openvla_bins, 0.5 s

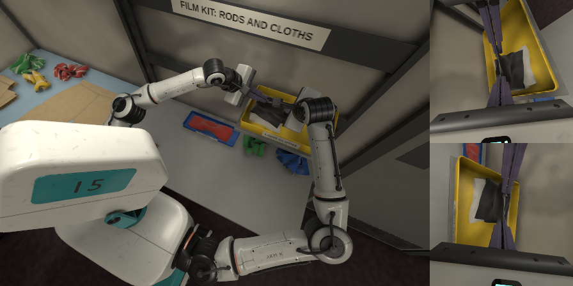R 272 -124 717, 11 -19 98, 40 -89 -21, 3. L 183 -171 745, 71 14 69, -39 90 22, 2. Base. Camera 973, -1 -49 -87

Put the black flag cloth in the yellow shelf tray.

124 141 142 117 116 132 0 125 141 142 117 117 132 0 128 128 128
